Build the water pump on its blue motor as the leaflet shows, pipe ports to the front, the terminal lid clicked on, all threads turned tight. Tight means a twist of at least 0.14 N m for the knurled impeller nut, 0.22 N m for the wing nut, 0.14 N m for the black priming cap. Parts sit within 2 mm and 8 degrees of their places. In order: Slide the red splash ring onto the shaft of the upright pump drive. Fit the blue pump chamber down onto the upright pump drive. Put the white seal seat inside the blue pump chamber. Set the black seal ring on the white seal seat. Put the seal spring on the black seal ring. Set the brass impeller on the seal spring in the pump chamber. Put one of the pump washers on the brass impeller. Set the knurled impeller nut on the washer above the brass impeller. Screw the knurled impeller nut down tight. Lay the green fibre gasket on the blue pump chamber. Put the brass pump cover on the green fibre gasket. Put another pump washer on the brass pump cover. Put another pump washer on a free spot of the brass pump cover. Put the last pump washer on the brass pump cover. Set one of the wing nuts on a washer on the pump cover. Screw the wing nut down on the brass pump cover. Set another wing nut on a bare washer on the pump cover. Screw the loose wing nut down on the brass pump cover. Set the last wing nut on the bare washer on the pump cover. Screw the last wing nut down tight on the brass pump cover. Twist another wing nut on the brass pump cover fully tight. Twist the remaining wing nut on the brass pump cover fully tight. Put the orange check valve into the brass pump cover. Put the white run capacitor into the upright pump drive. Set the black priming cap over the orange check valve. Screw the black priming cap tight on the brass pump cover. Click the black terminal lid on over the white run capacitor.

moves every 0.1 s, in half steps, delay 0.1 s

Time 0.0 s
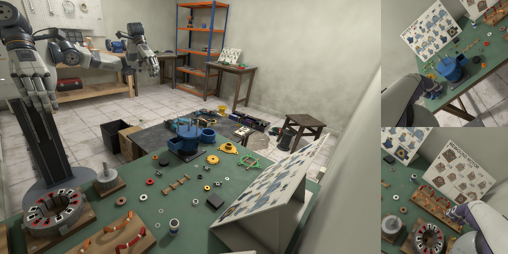C528 R399547374500600500569500428096t515488623i521606624m504606625r487607622l472604602e308517358 L443548493500600500431500573096t515512623i521394624m504394625r487393622l472396602e397555564

hold
R500498504
R503494516500498498500e502488504
R506484538500494496500e504470510
R507476566498490494500e503448518
R504472590498486494500e507432528
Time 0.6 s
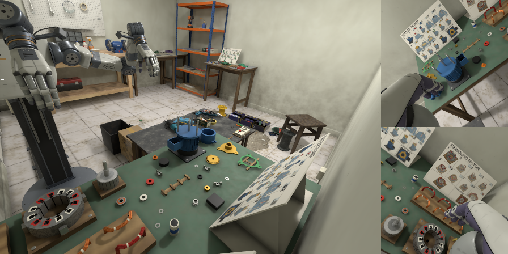C528 R400546379502600500571499429096t515488623i521606624m504606625r487607622l472604602e309512360 L443548493500600500431500573096t515512623i521394624m504394625r487393622l472396602e397555563

R498472606500486494500e506416538
R489480612500488496500e502404548
R477490611500492500500e497396560
R468504599e491398566
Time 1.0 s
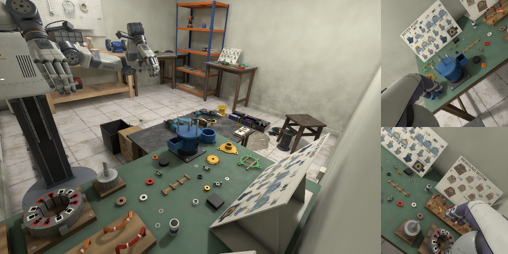C528 R399541399505600499576496436096t515488623i521606624m504606625r487607622l472604602e309494369 L443548493500600500431500573096t515512623i521394624m504394625r487393622l472396602e397555564

R460512584502500504500e485400571
R455520564502506506500e481408573
R454522542502510506500e479420571
R457522526502514506500e477432567
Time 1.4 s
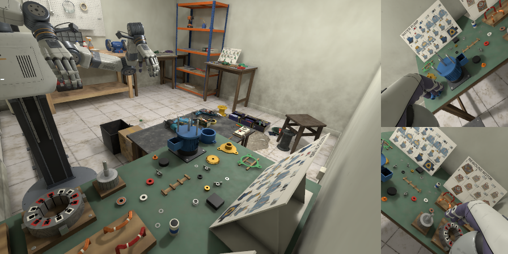C528 R391544415502600500576498434096t515488623i521606624m504606625r487607622l472604602e306476383 L443548493500600500431500573096t515512623i521394624m504394625r487393622l472396602e397555564

R465518513500514504500e480448555
R474512505500512502500e486466541
R484508501500508500500e491478526
Re496490512
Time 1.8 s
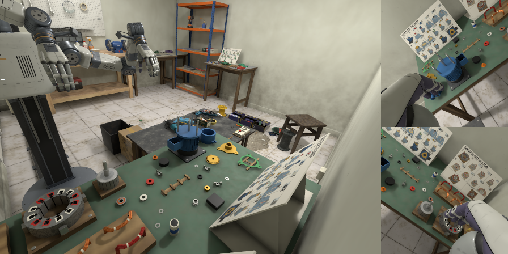C528 R385547417501600500570500428096t515488623i521606624m504606625r487607622l472604602e303468391 L443548493500600500431500573096t515512623i521394624m504394625r487393622l472396602e397555564

hold
hold
R500498500
R500490500e500492500 L500490500e500490500
R500474500e500476500 L500474500e500474500
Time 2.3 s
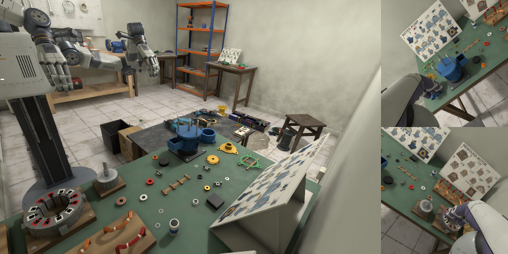C528 R384547417501600500569500428096t515488623i521606624m504606625r487607622l472604602e303467392 L443548493500600500431500573096t515512623i521394624m504394625r487393622l472396602e397555564

R500456500e500460500 L500456500e502458500
R500448500e498452500 L498450500e502452500
R500448500e500452500 L498450500e502450500
R500460500e504456500 L500460500e498458500
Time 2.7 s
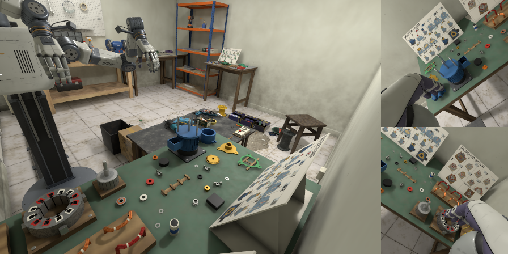C528 R385539417501600500569500428096t515488623i521606624m504606625r487607622l472604602e302459392 L443540493500600500431500573096t515512623i521394624m504394625r487393622l472396602e397546563

R500476500e504470500 L502476500e498474500
hold
hold
hold
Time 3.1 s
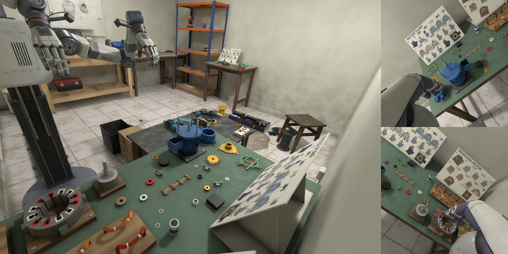C528 R384535417501600500569500428096t515488623i521606624m504606625r487607622l472604602e303455392 L443536493500600500431500573096t515512623i521394624m504394625r487393622l472396602e397542563

hold
hold
B501500500
B508500498
L500500500 B521500494
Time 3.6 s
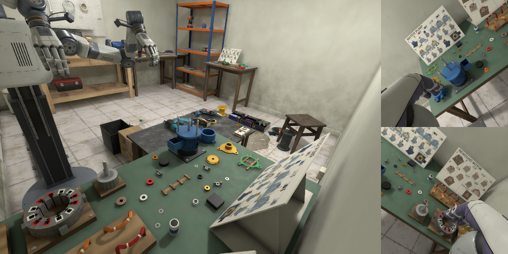C528 R385535417501600500569500428096t515488623i521606624m504606625r487607622l472604602e303455391 L443535493500600500431500573096t515512623i521394624m504394625r487393622l472396602e397542563

B535501490
B547502487
B556502485
B562502483
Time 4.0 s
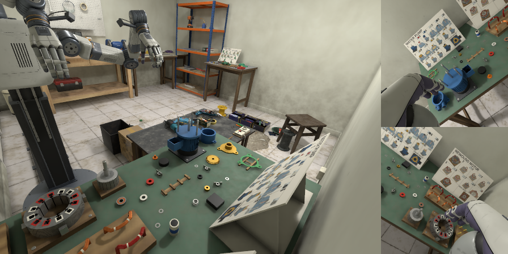C528 R393535404501600500567499426096t515488623i521606624m504606625r487607622l472604602e312455378 L454535478500600500433500575096t515512623i521394624m504394625r487393622l472396602e413542546

B566503482
B567505481
B566506481
B560505483
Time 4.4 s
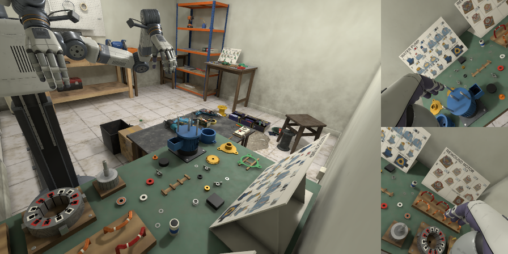C528 R409535380501600500563499422096t515488623i521606624m504606625r487607622l472604602e327455359 L474535450500600500437500578096t515512623i521394624m504394625r487393622l472396602e436542521

B552505486
B542505488
B531504491
B517503495
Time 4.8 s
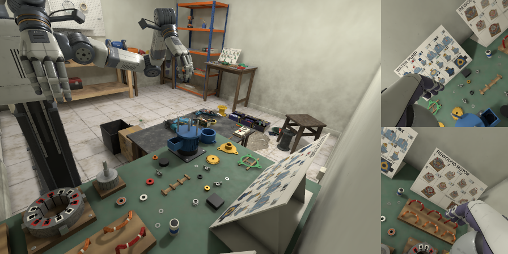C528 R421535361500600500560500420096t515488623i521606624m504606625r487607622l472604602e337455345 L489536429500600500441500580096t515512623i521394624m504394625r487393622l472396602e452542503

hold
hold
hold
hold
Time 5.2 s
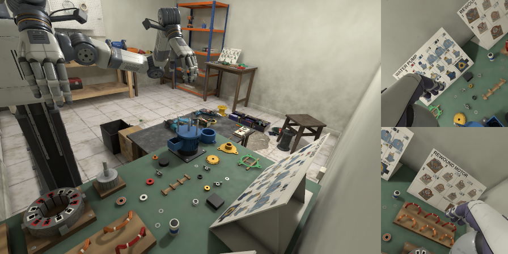C528 R422535359500600500559500420096t515488623i521606624m504606625r487607622l472604602e338455344 L490535427500600500441500581096t515512623i521394624m504394625r487393622l472396602e453542502

hold
hold
hold
hold
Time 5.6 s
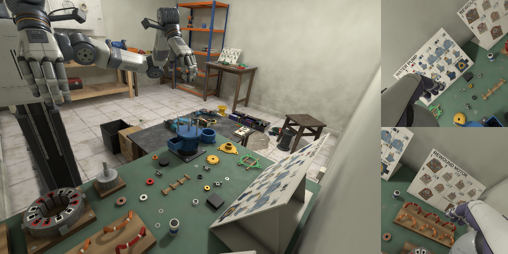C528 R423535359500600500559500420096t515488623i521606624m504606625r487607622l472604602e338455344 L490536427500600500441500581096t515512623i521394624m504394625r487393622l472396602e453542502

hold
hold
hold
hold
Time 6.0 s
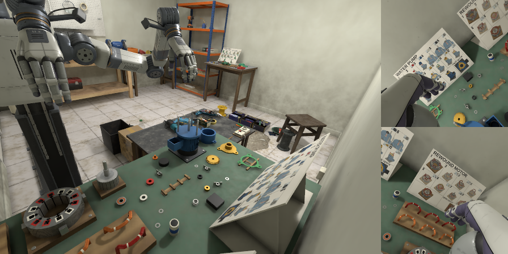C528 R422535359501600500559500419096t515488623i521606624m504606625r487607622l472604602e338455344 L490535427500600500441500581096t515512623i521394624m504394625r487393622l472396602e453542502

Li498500500m500512501r500507501l500501500
Li496500500m500543488r500533498l502518507
Li495500500m501558464r502561474l505549500
Lm502544455r502555453l507562474
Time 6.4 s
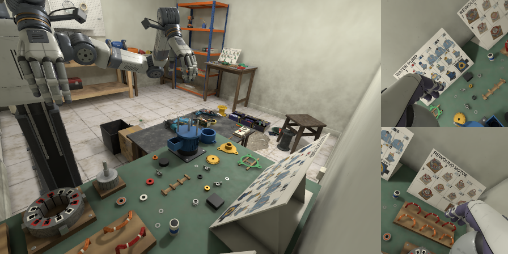C528 R422535359501600500559500420096t515488623i521606624m504606625r487607622l472604602e338455344 L490535427500600500441500581088t515512623i518395624m504424620r487415622l473406607e453542502

Li498500500m502520465r504531452l505544455
Lm501505485r502506472l503515461
Lm500502493r500501491l501500480
Lm500501495r500500494
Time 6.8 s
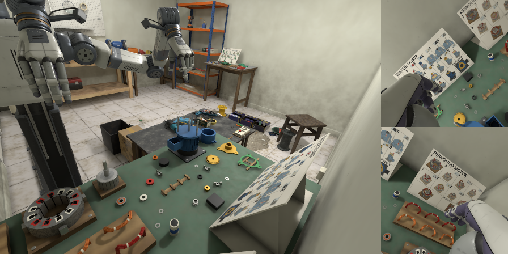C528 R422535359501600500559500420096t515488623i521606624m504606625r487607622l472604602e338455344 L490535427500600500441500581072t515512623i516395624m506456578r490460571l478461565e453542502

Ll501500496
L500502498r500500498l500500498
L500504492r500500499
L501508486
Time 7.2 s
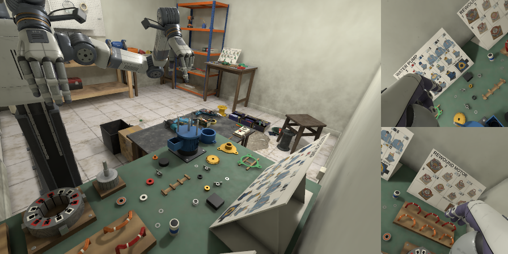C528 R422535359501600500559500420096t515488623i521606624m504606625r487607622l472604602e338455344 L490536427500600500441500581072t515512623i516394624m506457574r490460567l479461560e453542502

L501510480e506502492
L501516474498502500500e506506488
L501518466e509504486
L502522462e508500488
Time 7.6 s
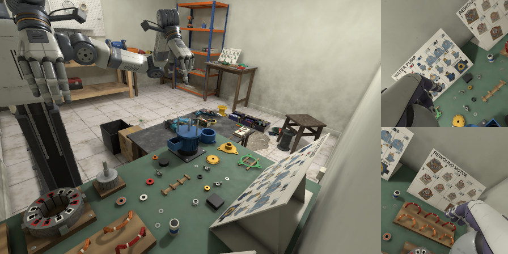C528 R422535359501600500559500419096t515488623i521606624m504606625r487607622l472604602e338455344 L490538422500600499442501581072t515512623i516394624m506457574r490460566l479461560e454543501

L500524458500502500500e510498488
L498528454e513500485
L496530450498504500500e513500483
L496532446498504500500e513500483
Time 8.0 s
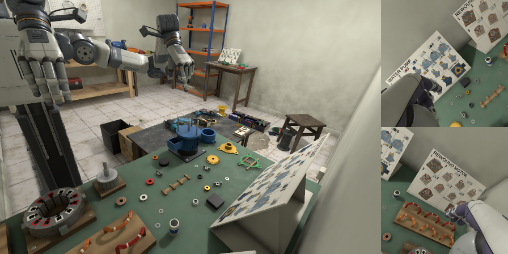C528 R422535359501600500559500420096t515488623i521606624m504606625r487607622l472604602e338455344 L490543414500600500443500582072t515512623i516394624m506457574r490460566l479461560e457542498

L494536444498504500500e513498481
L490538444498504500500e513498481
L488542443498504498500e513498481
L486542443498504498500e513498483
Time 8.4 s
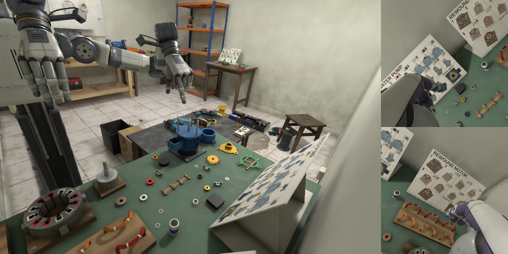C528 R422535359501600500559500420096t515488623i521606624m504606625r487607622l472604602e338455344 L489550403500600499445501584072t515512623i516394624m506457574r490460566l479461560e459541494

L484546445500506498500e513498483
L482546447500506498500e513496483
L480548451500506498500e513492483
L478548455498506498500e511490486
